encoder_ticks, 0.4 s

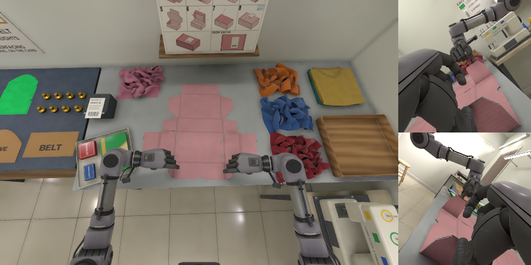R joints -12 22 118 92 -84 -73, 312 -130 877, 1 57 -82, 1 82 57, 18, tips 16 25 107, 23 74 110, 5 43 74, -11 40 66, -27 37 59. L joints -8 17 116 87 -89 -72, 329 113 878, 0 -57 -83, 0 83 -57, 20, tips 15 -24 107, 23 -75 110, 5 -44 74, -11 -40 66, -27 -37 60. Torso joints 483. Base. Head 0 69. Camera 216 0 1570, 36 0 -93, 0 -100 0
1913,2298,3391,3090,1087,1216,18,16,25,107,23,74,110,5,43,74,-11,40,66,-27,37,59,1953,2238,3371,3042,1040,1234,20,15,-24,107,23,-75,110,5,-44,74,-11,-40,66,-27,-37,60,483,0,0,2048,2048,2830

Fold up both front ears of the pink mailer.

1919,2184,3365,3025,1044,1194,21,16,22,109,23,75,110,5,43,75,-11,40,66,-27,37,60,1955,2134,3342,2982,1009,1203,22,16,-22,108,23,-75,111,5,-44,74,-11,-40,65,-27,-37,60,483,0,0,2048,2047,2830
